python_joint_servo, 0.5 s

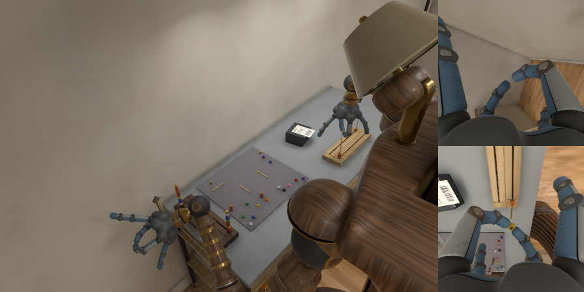R joints 104 80 -90 123 82 -95 -115, 421 -586 1042, 0 0 -100, -70 72 0, 12, tips 0 -16 162, 116 0 177, 0 16 161, -116 0 177. L joints 68 22 -74 123 -43 -98 127, 646 508 1066, 43 83 -36, 79 -54 -28, 12, tips 0 16 163, 144 0 159, 0 -16 163, -143 0 160. Torso joints 391. Base. Camera -98 653 2023, 60 -49 -63, -69 -72 -10
right.servo_j([1.813, 1.403, -1.570, 2.148, 1.431, -1.660, -2.014])
right.gripper.move(0.012)
right.move_thumb(0.000, -0.016, 0.162)
right.move_index(0.116, 0.000, 0.177)
right.move_middle(0.000, 0.016, 0.161)
right.move_ring(-0.116, 0.000, 0.177)
left.servo_j([1.186, 0.381, -1.299, 2.141, -0.750, -1.702, 2.215])
left.gripper.move(0.012)
left.move_thumb(0.000, 0.016, 0.163)
left.move_index(0.144, 0.000, 0.159)
left.move_middle(0.000, -0.016, 0.163)
left.move_ring(-0.143, 0.000, 0.160)
torso.move(0.391)
base.move(0.000, 0.000, 0.000)

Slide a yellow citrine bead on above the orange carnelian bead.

right.servo_j([1.813, 1.377, -1.608, 2.147, 1.384, -1.643, -2.010])
right.gripper.move(0.000)
right.move_thumb(0.000, -0.012, 0.159)
right.move_middle(0.000, 0.010, 0.157)
left.move_index(0.146, 0.000, 0.157)
left.move_middle(0.000, -0.015, 0.162)
left.move_ring(-0.147, 0.000, 0.156)
